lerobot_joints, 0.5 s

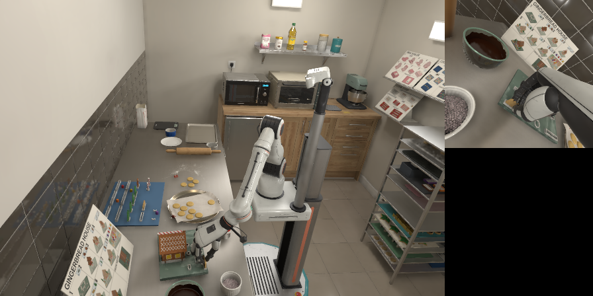R joints -58 25 111 -75 41 89, 469 454 51, 6 -6 -100, 99 16 5, 1, tips 20 55 177, 34 78 178, 8 78 178, -15 61 80, -31 59 72. Torso joints 581. Base. Camera 558 1388 1100, -12 -88 -46, -99 11 6
{"j1.pos": -58.0, "j2.pos": 25.2, "j3.pos": 110.7, "j4.pos": -74.6, "j5.pos": 40.8, "j6.pos": 88.7, "grip.pos": 1, "thumb_x.pos": 19.9, "thumb_y.pos": 55.2, "thumb_z.pos": 176.6, "index_x.pos": 33.8, "index_y.pos": 77.9, "index_z.pos": 177.7, "middle_x.pos": 8.5, "middle_y.pos": 77.6, "middle_z.pos": 178.3, "ring_x.pos": -14.7, "ring_y.pos": 61.0, "ring_z.pos": 79.6, "little_x.pos": -31.3, "little_y.pos": 59.4, "little_z.pos": 72.5, "t1.pos": 580.6, "forward.pos": 0.0, "left.pos": 0.0, "turn_left.pos": 0.0}

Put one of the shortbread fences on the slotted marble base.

{"j1.pos": -57.9, "j2.pos": 25.4, "j3.pos": 111.0, "j4.pos": -75.0, "j5.pos": 40.5, "j6.pos": 89.3, "grip.pos": 0, "thumb_x.pos": 22.2, "thumb_y.pos": 64.9, "thumb_z.pos": 173.8, "index_x.pos": 32.8, "index_y.pos": 74.1, "index_z.pos": 176.4, "middle_x.pos": 8.2, "middle_y.pos": 72.2, "middle_z.pos": 176.0, "ring_x.pos": -15.0, "ring_y.pos": 61.5, "ring_z.pos": 79.2, "little_x.pos": -30.6, "little_y.pos": 59.3, "little_z.pos": 72.5, "t1.pos": 580.5, "forward.pos": 0.0, "left.pos": 0.2, "turn_left.pos": 0.0}
